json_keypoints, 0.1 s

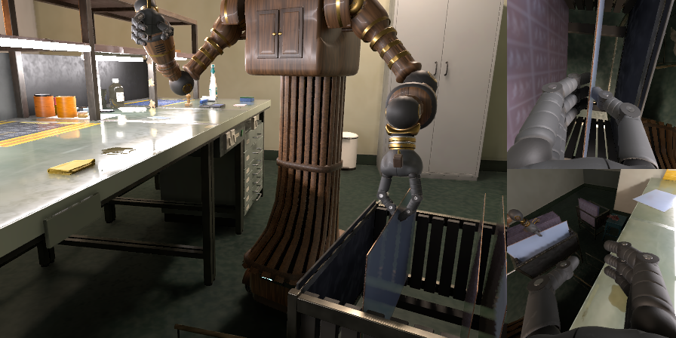R 579 -163 1136, 52 74 -43, 83 -56 4, 39, tips 0 -29 145, 23 27 147, 0 28 146, -23 27 146. L 503 558 722, 24 12 -96, 12 -99 -10, 0, tips 0 7 144, 23 -7 147, 0 -7 146, -23 -7 147. Camera 1411 791 1045, -79 -56 -24, -58 81 1
{"right": {"points": [516.0, -250.8, 1187.7, 554.2, -146.0, 1134.6, 603.0, -179.2, 1137.1], "thumb": [0.0, -29.0, 145.2], "index": [23.0, 27.5, 146.8], "middle": [0.0, 27.8, 146.1], "ring": [-23.0, 27.1, 146.2]}, "left": {"points": [473.6, 543.4, 837.8, 503.8, 548.2, 721.3, 501.5, 568.0, 723.3], "thumb": [0.0, 7.0, 143.8], "index": [23.0, -7.1, 146.7], "middle": [0.0, -7.0, 146.4], "ring": [-23.0, -6.8, 146.7]}}

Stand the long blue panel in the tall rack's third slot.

{"right": {"points": [515.4, -251.4, 1187.7, 553.7, -146.5, 1134.6, 602.6, -179.8, 1137.1], "thumb": [0.0, -29.0, 145.0], "index": [23.0, 27.3, 146.7], "middle": [0.0, 27.9, 146.1], "ring": [-23.0, 26.8, 145.9]}, "left": {"points": [472.7, 540.0, 839.1, 504.3, 544.6, 723.0, 501.9, 564.4, 724.8], "thumb": [0.0, -7.2, 135.4], "index": [23.0, 1.2, 143.3], "middle": [0.0, 2.0, 142.2], "ring": [-23.0, 4.1, 141.7]}}
